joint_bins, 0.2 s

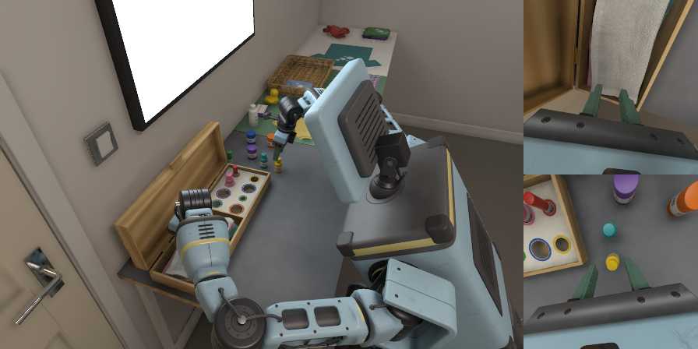R joints 143 62 -96 106 -88 87 -136, 547 -337 93, 21 1 -98, 1 -100 -1, 48. L joints 136 37 -86 89 87 -91 -38, 625 208 116, 25 0 -97, -97 -1 -25, 31. Torso joints 260. Base. Camera 205 697 899, 28 -71 -64, -93 -36 -2

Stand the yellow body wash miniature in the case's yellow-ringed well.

125 130 127 130 125 125 129 112 128 128 128 128 128 128 128 71 128 128 128 128
